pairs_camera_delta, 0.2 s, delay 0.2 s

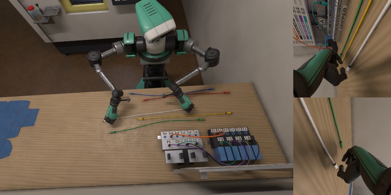R -281 160 1016, -63 48 61, 24 87 -44, 5, tips 18 33 107, 18 61 108, 6 44 75, -10 40 66, -21 39 59. L 319 68 1030, 71 23 67, -15 -88 46, 5, tips 18 -33 106, 18 -61 108, 6 -44 74, -10 -41 66, -21 -39 60. Base. Camera 1003, -5 -45 -89

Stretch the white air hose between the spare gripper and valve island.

R: position x=+1 y=+12 z=+27 rotation rx=-0.1 ry=-0.7 rz=-1.5 grip=-1 thumb thumb_x=-1 thumb_y=+1 thumb_z=+0 index index_x=+0 index_y=-1 index_z=+0 middle middle_x=+0 middle_y=+0 middle_z=+0 ring ring_x=+0 ring_y=+0 ring_z=+0 little little_x=+0 little_y=+0 little_z=+0 | L: position x=+1 y=+13 z=+27 rotation rx=+0.2 ry=+0.0 rz=+0.7 grip=+1 thumb thumb_x=+0 thumb_y=-1 thumb_z=+0 index index_x=+0 index_y=+1 index_z=+0 middle middle_x=+0 middle_y=+0 middle_z=+0 ring ring_x=+0 ring_y=+0 ring_z=+0 little little_x=+0 little_y=+0 little_z=-1 | base forward=+0 left=+0 turn_left=+0.0
